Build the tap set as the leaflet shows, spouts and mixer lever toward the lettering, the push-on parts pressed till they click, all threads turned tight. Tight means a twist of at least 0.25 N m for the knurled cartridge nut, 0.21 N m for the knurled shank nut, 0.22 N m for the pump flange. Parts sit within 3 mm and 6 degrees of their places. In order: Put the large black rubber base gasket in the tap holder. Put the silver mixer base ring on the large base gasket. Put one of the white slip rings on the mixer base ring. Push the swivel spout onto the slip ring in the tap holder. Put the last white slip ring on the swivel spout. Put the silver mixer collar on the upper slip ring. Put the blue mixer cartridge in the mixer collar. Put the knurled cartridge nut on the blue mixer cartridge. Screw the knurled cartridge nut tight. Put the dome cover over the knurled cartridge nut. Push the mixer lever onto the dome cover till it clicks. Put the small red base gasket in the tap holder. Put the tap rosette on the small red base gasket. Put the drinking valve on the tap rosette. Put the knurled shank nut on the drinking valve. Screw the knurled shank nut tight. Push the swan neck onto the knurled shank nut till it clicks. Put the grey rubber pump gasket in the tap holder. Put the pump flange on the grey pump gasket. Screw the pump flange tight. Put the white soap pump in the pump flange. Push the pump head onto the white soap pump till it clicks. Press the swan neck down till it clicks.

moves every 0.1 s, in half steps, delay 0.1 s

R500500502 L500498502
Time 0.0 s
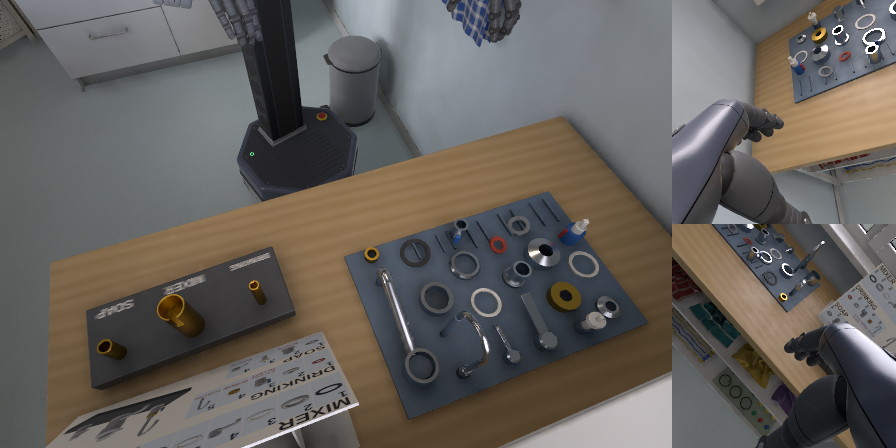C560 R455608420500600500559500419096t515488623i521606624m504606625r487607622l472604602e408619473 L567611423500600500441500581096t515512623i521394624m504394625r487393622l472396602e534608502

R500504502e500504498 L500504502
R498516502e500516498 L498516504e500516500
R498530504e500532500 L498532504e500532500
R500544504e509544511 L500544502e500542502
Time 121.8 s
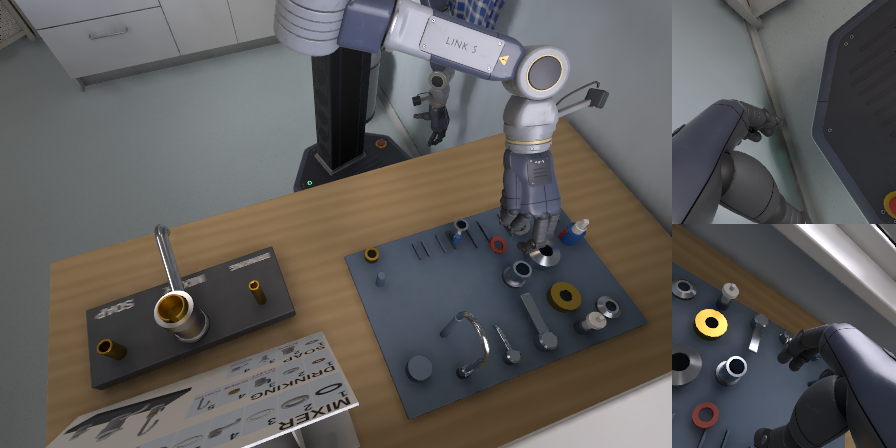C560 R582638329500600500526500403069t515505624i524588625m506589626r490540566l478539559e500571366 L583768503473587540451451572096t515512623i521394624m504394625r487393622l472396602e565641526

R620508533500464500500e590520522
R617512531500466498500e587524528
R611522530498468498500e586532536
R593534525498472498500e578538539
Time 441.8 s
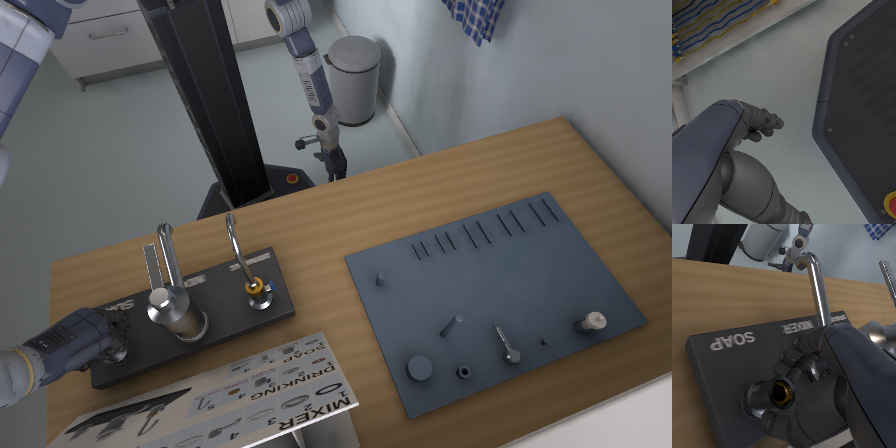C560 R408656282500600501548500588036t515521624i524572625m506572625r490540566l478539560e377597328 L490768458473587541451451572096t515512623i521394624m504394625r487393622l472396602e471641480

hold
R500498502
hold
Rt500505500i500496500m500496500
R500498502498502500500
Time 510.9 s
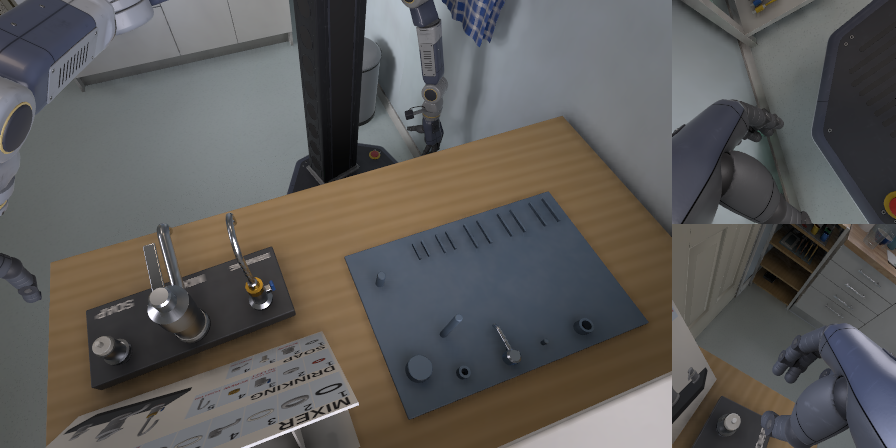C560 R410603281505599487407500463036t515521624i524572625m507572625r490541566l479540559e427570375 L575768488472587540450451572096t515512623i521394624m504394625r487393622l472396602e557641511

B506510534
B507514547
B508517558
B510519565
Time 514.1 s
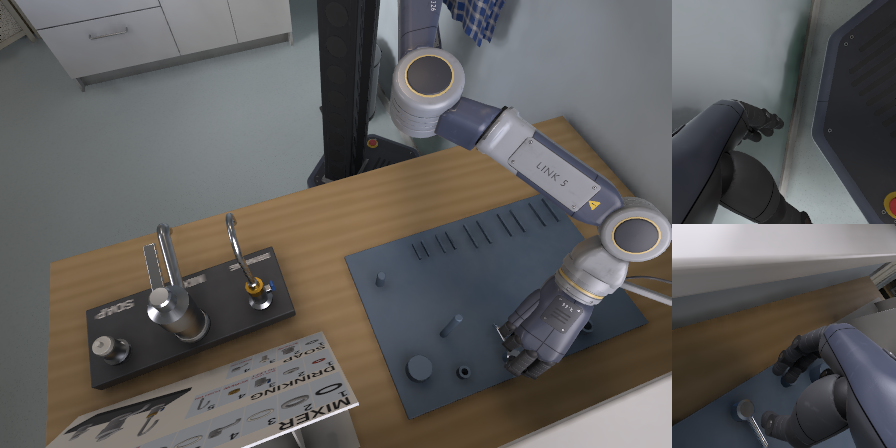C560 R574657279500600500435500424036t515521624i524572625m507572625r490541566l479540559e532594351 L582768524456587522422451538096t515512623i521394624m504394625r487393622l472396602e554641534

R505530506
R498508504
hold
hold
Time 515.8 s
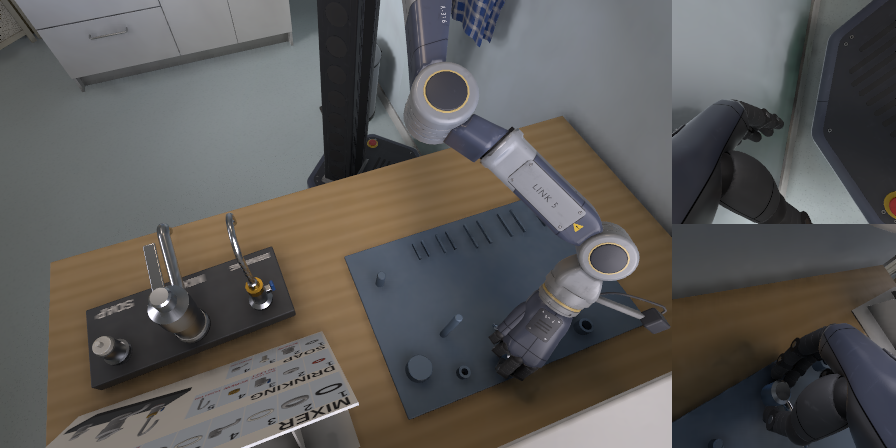C560 R575670280499600500435500424022t515528624i524565625m507565625r490541566l479540559e537599353 L582768524456587522422451539096t515512623i521394624m504394625r487393622l472396602e554641534

Rt500505500i500495500m500495500
Rt500505500i500495500m500495500
Rt500503499i499498499m500499499
R500498502t501509497i499496498m499496498r500500498l500500499
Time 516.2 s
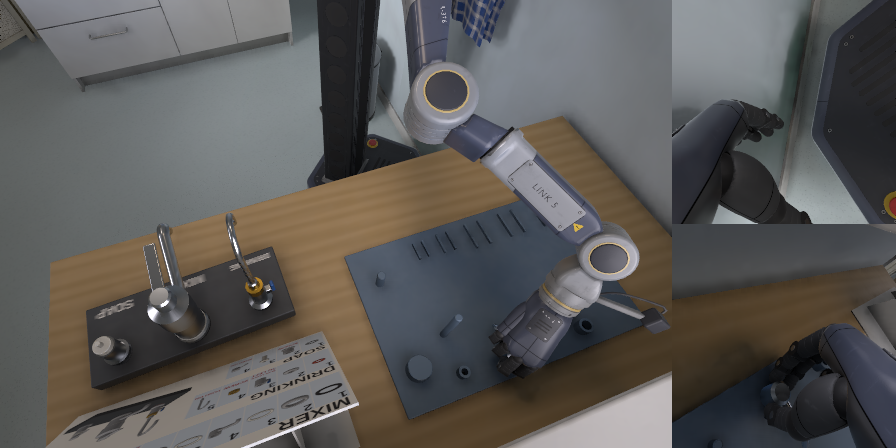C560 R575670280499600500435500424019t515529625i524562626m507563626r490541566l479540559e537599353 L582768524456587522422451539096t515512623i521394624m504394625r487393622l472396602e554641534

Rt501516495i499493498m499494497r500500497l500500497
Rt502517495i499492498m499492497
Ri498491497m500492497r500500497l501500498
Rt502516495i498490497m500492497r500500497l501501498
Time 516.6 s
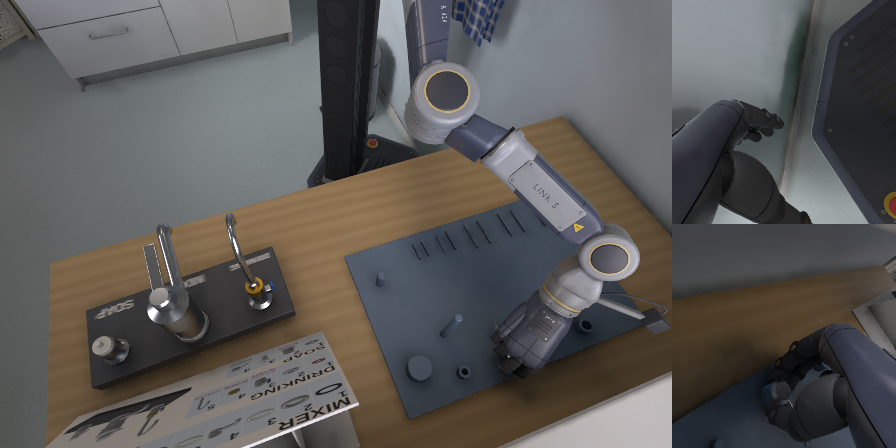C560 R575670280499600500435500424016t515531624i524562625m506562625r490540563l479540556e537599353 L582768524456587522422451539096t515512623i521394624m504394625r487393622l472396602e554641534

Rl501501498
Ri499491497r500500497l500500498
Rl500500498
Rr500501497l500500498
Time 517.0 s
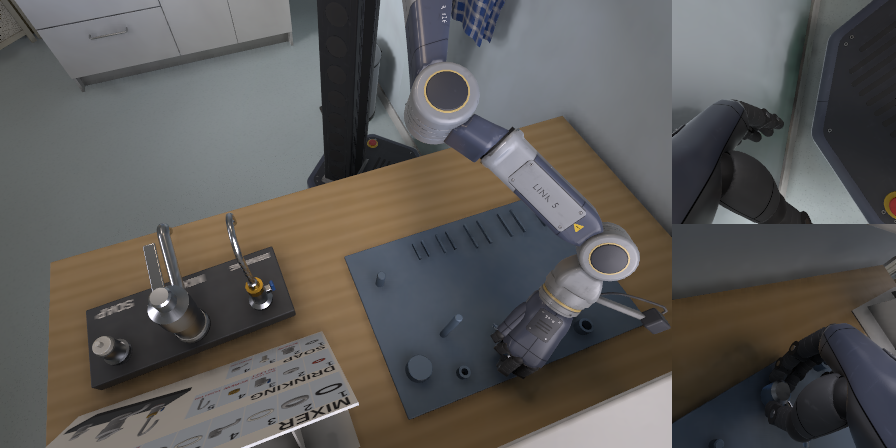C560 R575670280499600500435500424016t515531624i524562625m506562625r490540559l479540554e537599353 L582768524456587522422451539096t515512623i521394624m504394625r487393622l472396602e554641534

hold
Rt501517495r499501498l500501498
hold
hold
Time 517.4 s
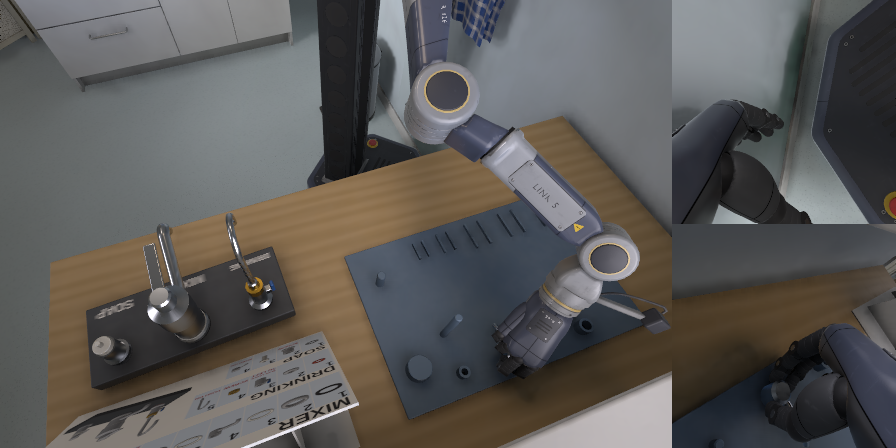C560 R575670280499600500435500424016t515531624i524561625m506562625r490541557l479541551e537599353 L582768524456587522422451539096t515512623i521394624m504394625r487393622l472396602e554641534

R498468502r500501499
R498436502
R498414502
R500406502e483456486
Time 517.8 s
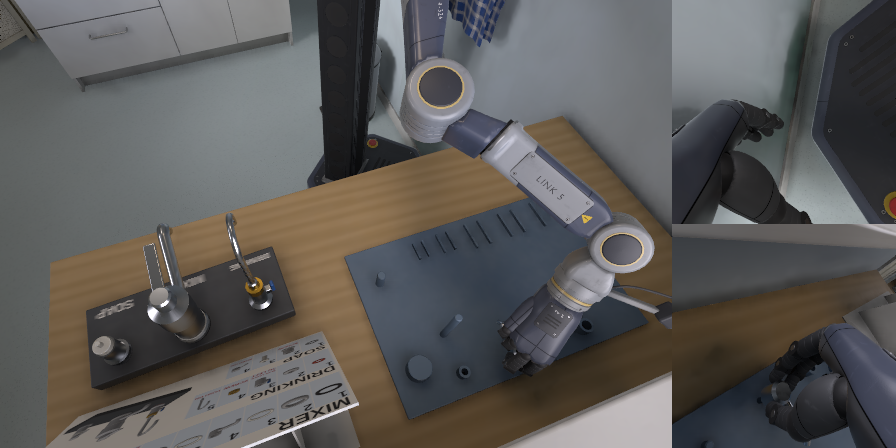C560 R575658279499600500435500424016t514531624i524561625m506562625r490542556l478541551e533595352 L582768524456587522422451539096t515512623i521394624m504394625r487393622l472396602e554641534

R500400502e487452485
R498402502e487454489
R500402504e491454491
R500402502
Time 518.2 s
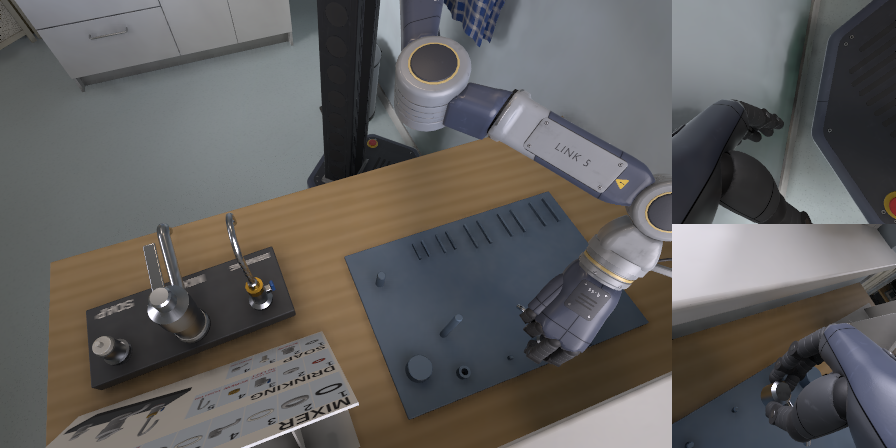C560 R575637279499600500435499424016t514531624i524561625m506562625r490542556l478541551e530585349 L582768524456587522422451539096t515512623i521394624m504394625r487393622l472396602e554641534

R500402502
R498404502
R500418504
R500440504e506464497
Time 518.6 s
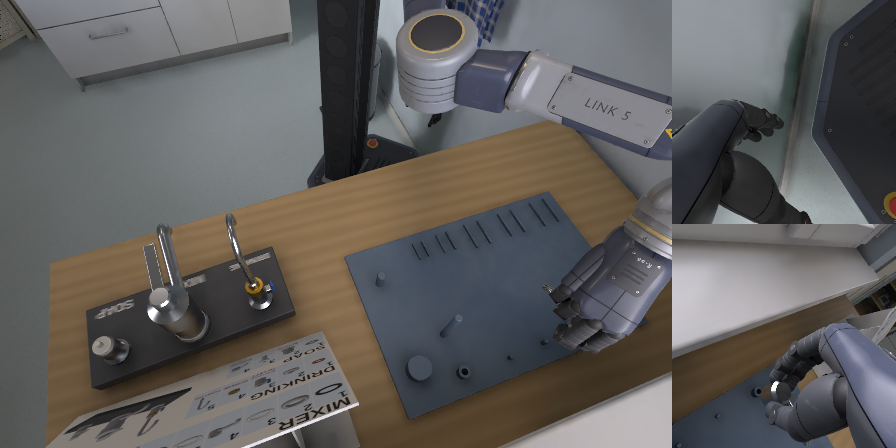C560 R575617279500600500435500424016t514531624i524561625m506562625r490542556l478541551e531576348 L582768524456587522422451539096t515512623i521394624m504394625r487393622l472396602e554641534

R498466502
hold
hold
Rt503517495i498491497r500501500
hold
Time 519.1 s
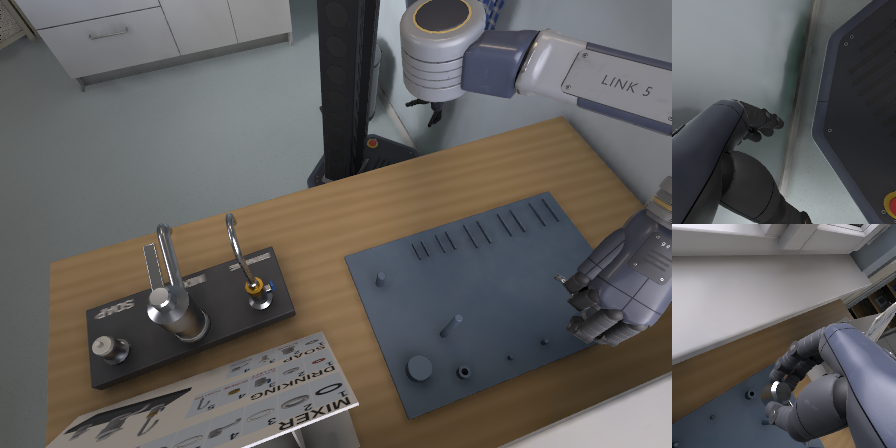C560 R575613279499600500435500424016t514531624i524561625m506562625r490542556l478541551e531573348 L582768524456587522422451538096t515512623i521394624m504394625r487393622l472396602e554641534

hold
B499499497
B495496487
B489491472
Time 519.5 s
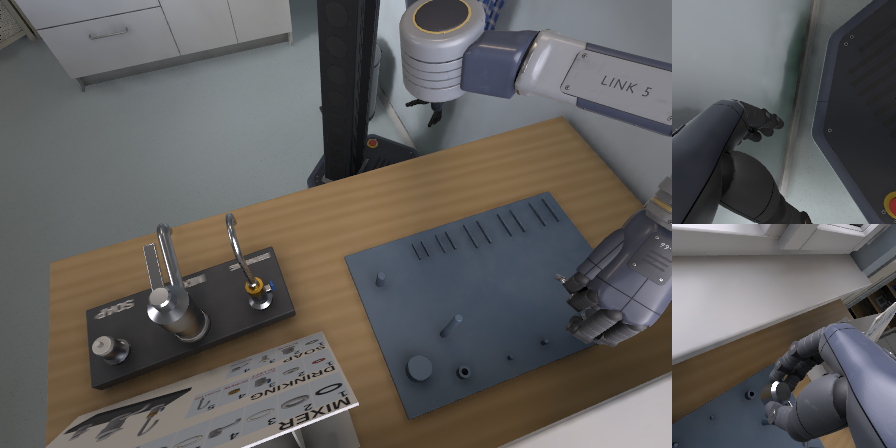C560 R573613279499600500435500424016t515531624i524561625m506562625r490543556l478541551e527573348 L582769523456587522422451539096t515512623i521394624m504394625r487393622l472396602e554641533

R492498501500500498500 B483487458
B478483447
B474481438
B472479432
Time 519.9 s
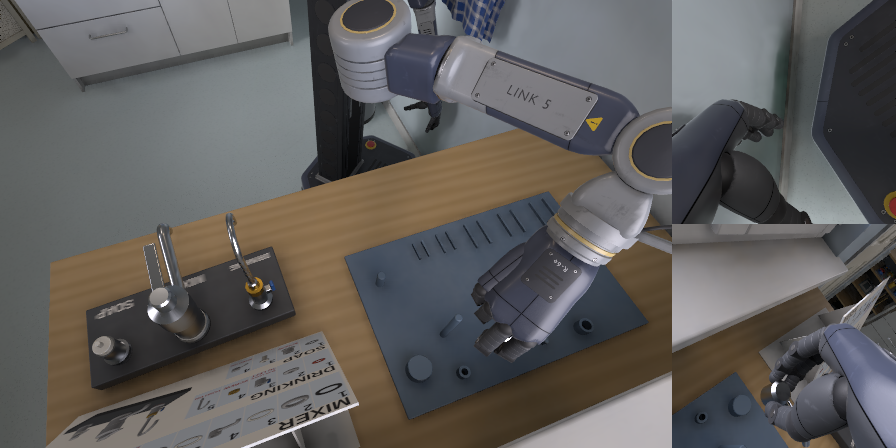C560 R534613274500600500425500434016t515531624i524561625m506562625r490543556l478541551e495573349 L577768515460587528428451550096t515512623i521394624m504394625r487393622l472396602e551641528

B471479430
B472479430
B473480433
B475482440
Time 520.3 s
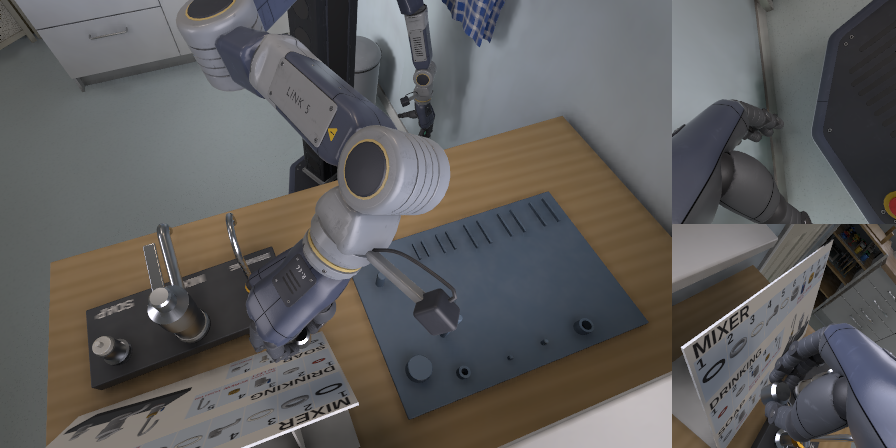C560 R474613277500600500412500452016t515531624i524561625m506562625r490543556l478541551e453573359 L568768503467587536441451564096t515512623i521394624m504394625r487393622l472396602e546641522

B479485450
B485488462
B491492475
B496497489
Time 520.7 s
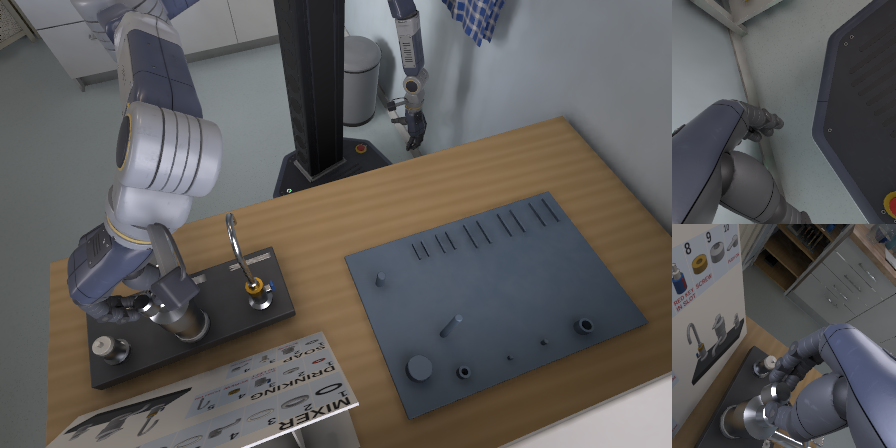C560 R436613287500600500406500465016t515531624i524561625m506562625r490543556l478541551e430573368 L561768497473587540450451572096t515512623i521394624m504394625r487393622l472396602e542641519

hold
hold
hold
hold
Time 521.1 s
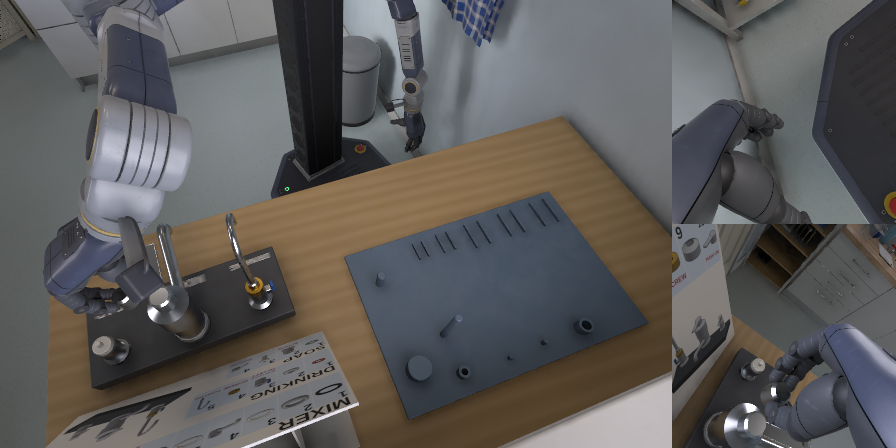C560 R435613287500600500406500466016t515531624i524561625m506562625r490543556l478541551e430573369 L561769496473587540451451572096t515512623i521394624m504394625r487393622l472396602e542641519

hold
hold
hold
hold
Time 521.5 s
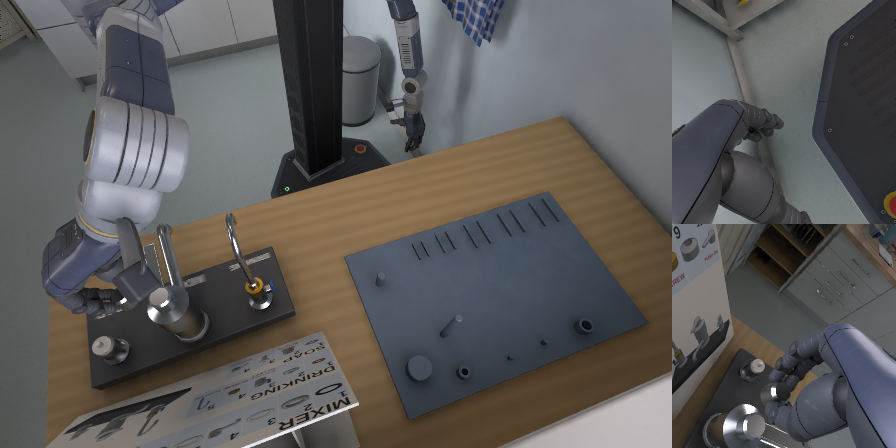C560 R434613287500600500406500466016t515531624i524561625m506562625r490543556l478541551e429573369 L561768496473587540451451572096t515512623i521394624m504394625r487393622l472396602e542641519

R480516498500488500500
R455538494500472500500
R431558490500460500500
R418570486498452500500
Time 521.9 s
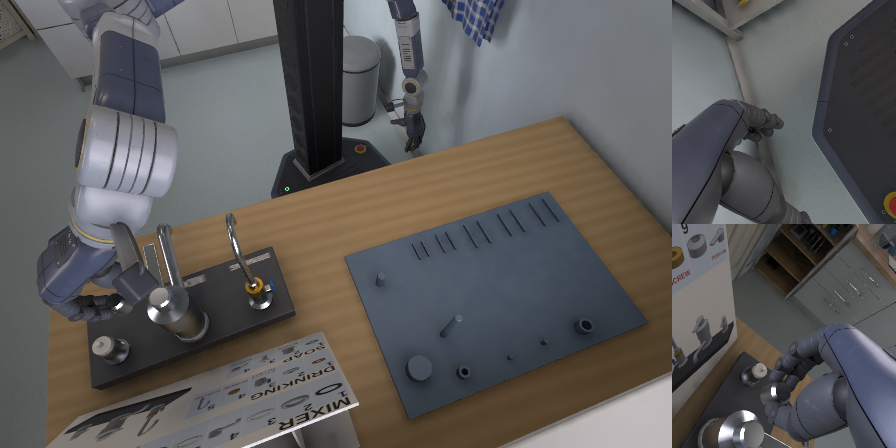C560 R428619286500600501412500453016t515531624i524561625m506562625r490543556l478541551e423578374 L561768496473587540451451572096t515512623i521394624m504394625r487393622l472396602e542641519

R416574486498448498500e452540545
R424572487498450498500
R447562491498466500500
R474548496498484500500
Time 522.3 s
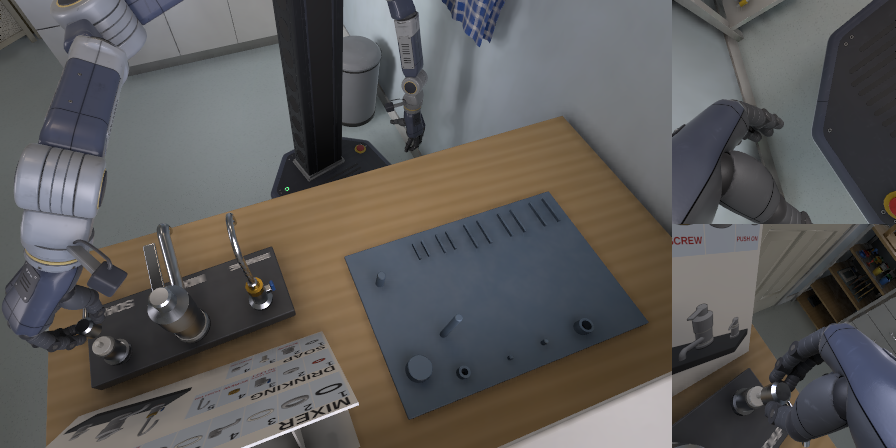C560 R410635283500600501434501424016t515531624i524561625m506562625r490543556l478541551e416586381 L561768496473587540451451572096t515512623i521394624m504394625r487393622l472396602e542641519

R490524501498494500500
hold
R500498502
hold
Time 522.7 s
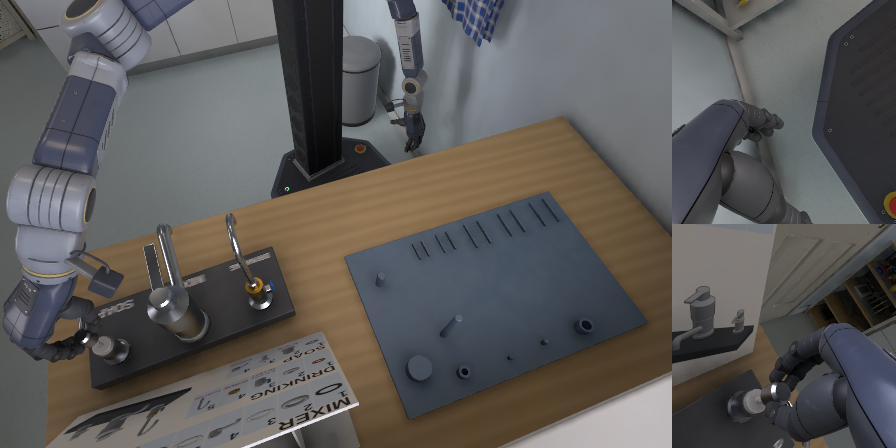C560 R408640282500600500438500421016t515531624i524561625m506562625r490543556l478541551e415588382 L561768496473587540451451572096t515512623i521394624m504394625r487393622l472396602e542641519

hold
R502510502
R502522502500498500500
R500520502t501517495i498490497
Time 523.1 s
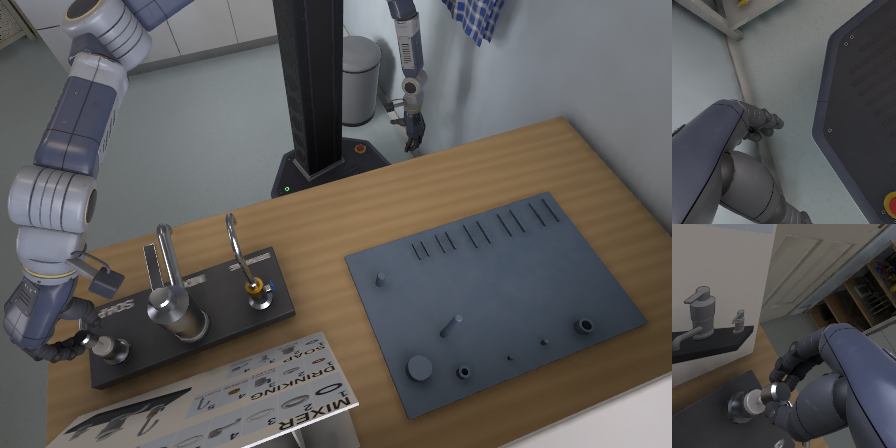C560 R408642282500600500438500421016t515531624i524561625m506562625r490543556l478541551e416590382 L561768496473587540451451572096t515512623i521394624m504394625r487393622l472396602e542641519

R500512502
R500510502
R500510504
hold
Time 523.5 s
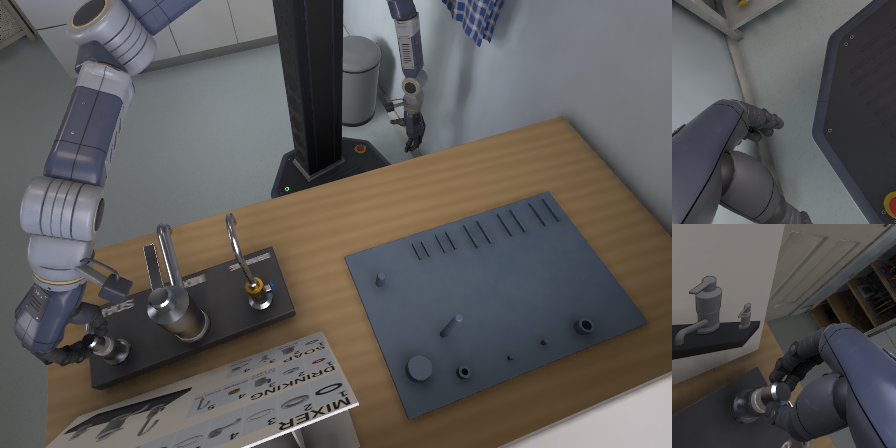C560 R408646282500600500439500421016t514531624i524561625m506562625r490543556l478541551e417591382 L561768496473587540451451572096t515512623i521394624m504394625r487393622l472396602e542641519

hold
hold
R502494502
R502490502
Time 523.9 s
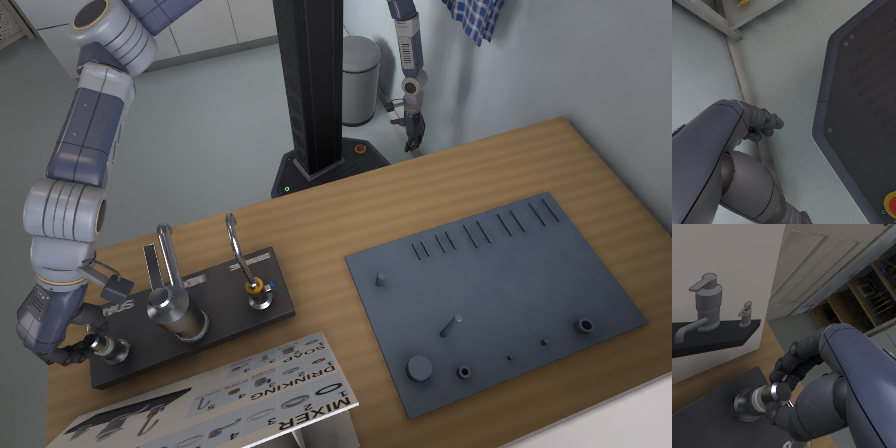C560 R408646282500600500439500421016t514531624i524561625m506562625r490543556l478541551e417591382 L561768496473587540451451572096t515512623i521394624m504394625r487393622l472396602e542641519

R500496502
R500504504
R500504504
hold
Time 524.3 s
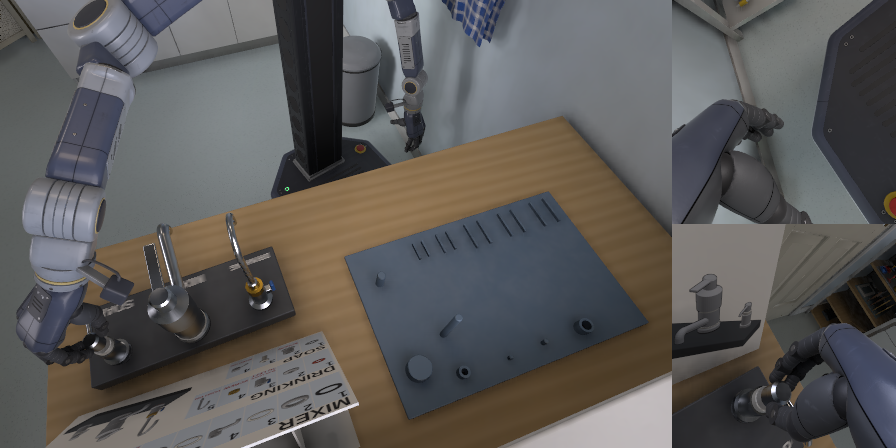C560 R408646282500600500439500421016t514531624i524561625m506562625r490543556l478541551e417591382 L561768496473587540451451572096t515512623i521394624m504394625r487393622l472396602e542641519

hold
hold
Rt504525491i497486495m500489496
Rt505528489i497484494m500488495
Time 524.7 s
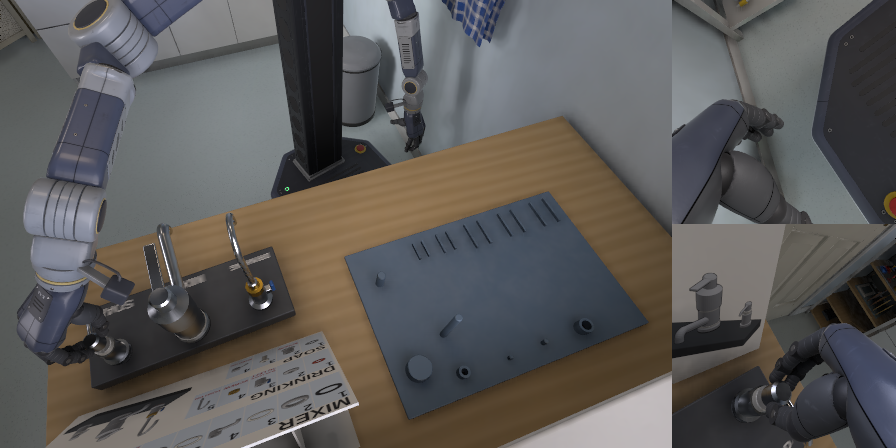C560 R408646282500600500439500421016t514531624i524561625m506562625r490543556l478541551e417591382 L561768496473587540451451572096t515512623i521394624m504394625r487393622l472396602e542641519

Rt505528488m500487494
hold
R502506502
R502514502
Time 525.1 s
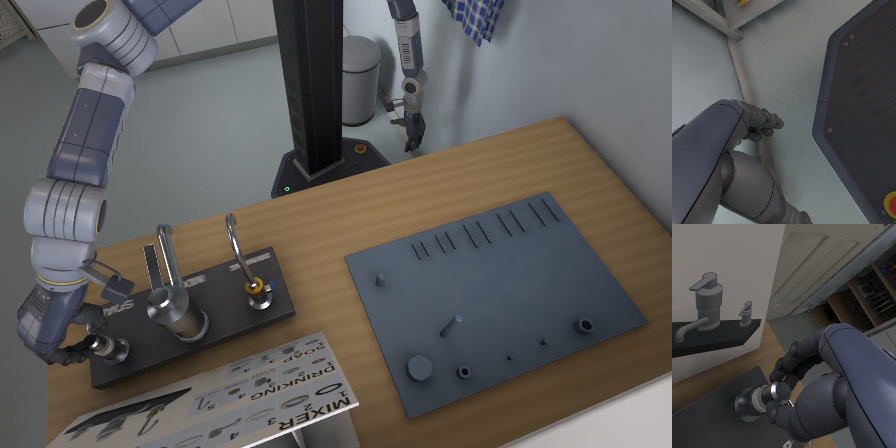C560 R408646282500600500439500421015t515531624i524561625m507561625r490543556l478541551e417591382 L561768496473587540451451572096t515512623i521394624m504394625r487393622l472396602e542641519

R502518502
R502520502500500500500e502502498
R502526502
R500530502
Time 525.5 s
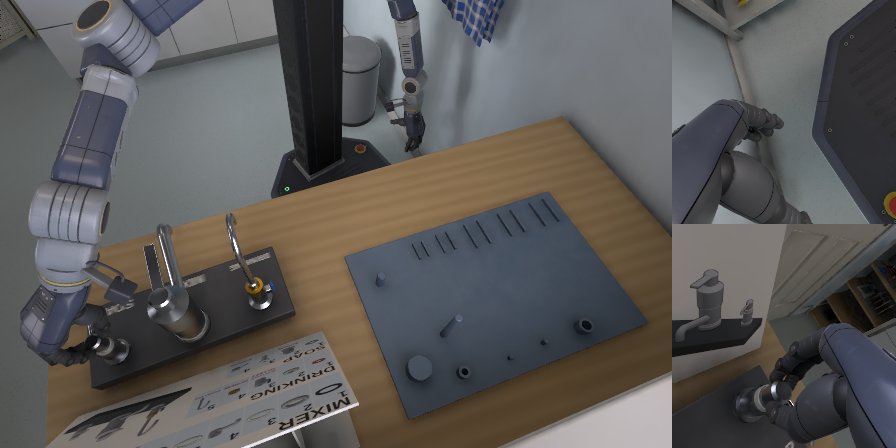C560 R408648282500600499439499421015t515531624i524561625m507561624r490543556l478541551e417592382 L561769496473587540451451572096t515512623i521394624m504394625r487393622l472396602e542641519

hold
R502522502t504529489i498486495
hold
hold
R502510502
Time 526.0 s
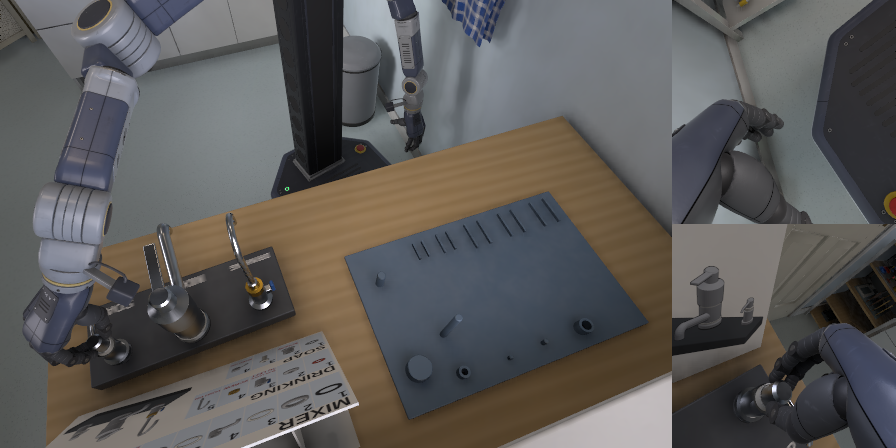C560 R408649282500600499439499421015t515531624i525561625m507561624r490543556l478541551e417592382 L561769497473587540451451572096t515512623i521394624m504394625r487393622l472396602e542641519

R502500502
R502492500
R502484502
R502482502
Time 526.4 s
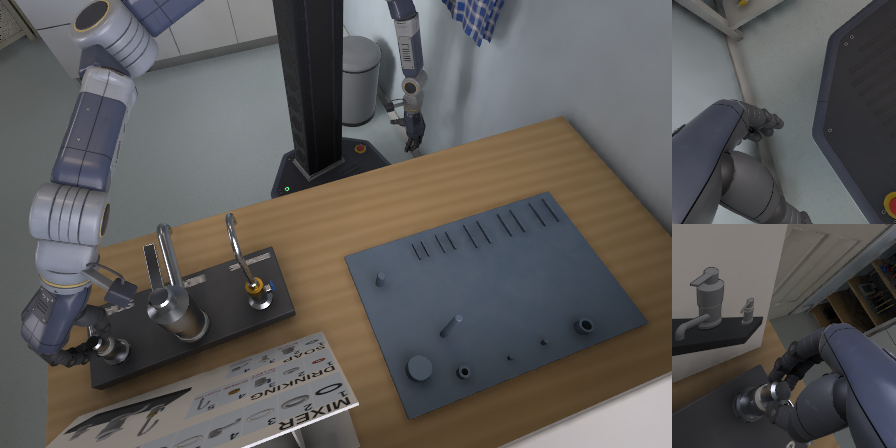C560 R408648282500600500439500421015t515531624i525561625m507561625r490543556l478541551e417591382 L561768496473587541451451572096t515512623i521394624m504394625r487393622l472396602e542641519

hold
R502494504
hold
hold
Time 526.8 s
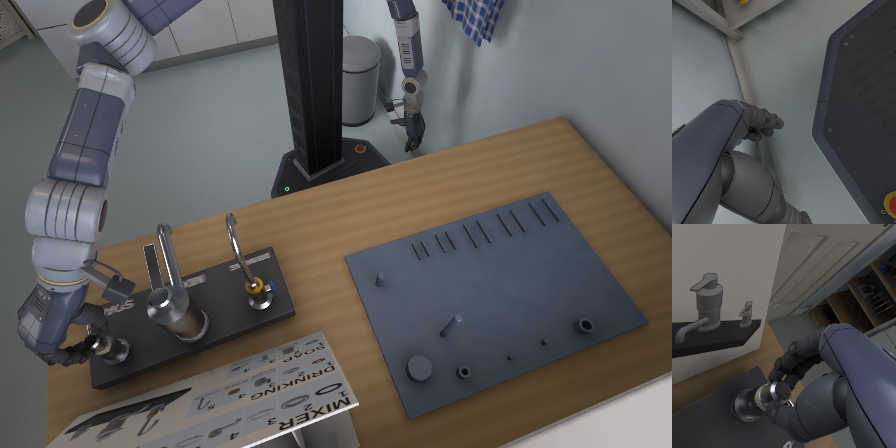C560 R408646282500600500439500421015t515531624i525561625m507561625r490543556l478541551e417591382 L561768496473587540451451572096t515512623i521394624m504394625r487393622l472396602e542641519

R500506502
R500514502
hold
hold
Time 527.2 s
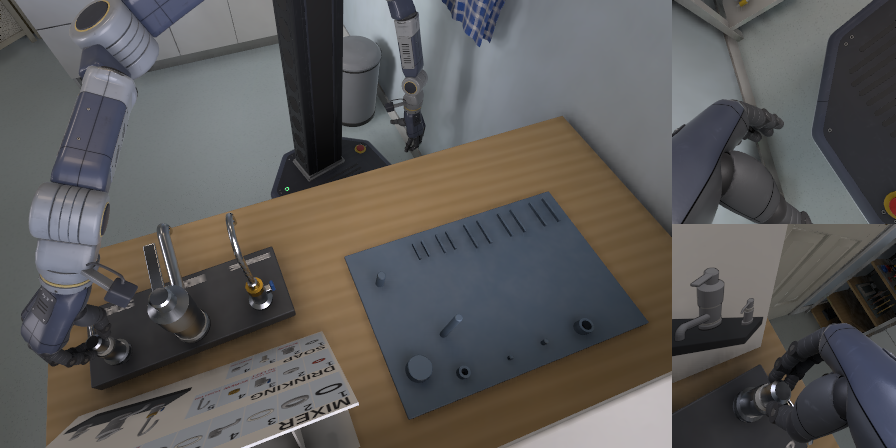C560 R408648282500600500439500421015t515531624i525561625m507561625r490543556l478541551e417592382 L561768496473587540451451572096t515512623i521394624m504394625r487393622l472396602e542641519

hold
R502500502t502519494i497490497m499491496
Rt501507498i499497499m500497499
Rt500499500i500501500m500501500
Rt500498500i501502500m500502500
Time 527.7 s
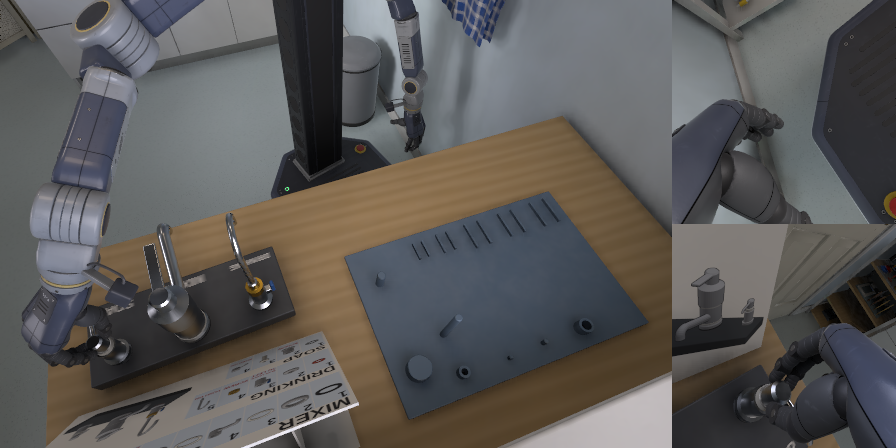C560 R408648282500600500439500421018t514530624i525562626m507562625r490543556l478541551e417592382 L561768496473587540451451572096t515512623i521394624m504394625r487393622l472396602e542641519

Rt500497500i500503500m500503500
Rt500497500i500504500m500504500
Rt501495500i499506500m500507500r500499502l500500503
Rm500505500r500498506l500499503
